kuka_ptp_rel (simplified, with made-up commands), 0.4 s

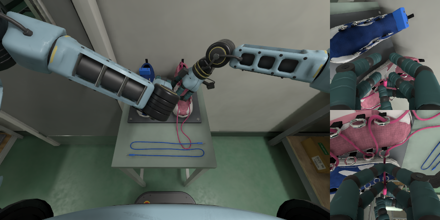R joints 98 41 -104 100 -69 52 52, 503 -39 952, 5 53 -85, -100 3 -4, 0, tips 19 -6 130, 19 6 130, -19 9 131, -19 -9 131. L joints 117 12 -120 120 -128 78 97, 504 23 978, 77 7 -64, 61 -38 70, 11, tips 19 14 131, 19 -13 131, -19 -14 131, -19 14 131. Torso joints 682. Base. Head 0 55. Camera 142 -1 1371, 56 0 -83, 0 -100 0

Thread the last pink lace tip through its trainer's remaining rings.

R: PTP_REL {A1 0.30, A2 -0.29, A3 0.30, A4 0.10, A5 0.08, A6 -0.05, A7 0.43}
L: PTP_REL {A1 2.62, A2 11.97, A3 0.75, A4 9.40, A5 0.31, A6 -5.07, A7 -0.92}
L: GRIP(11.8)
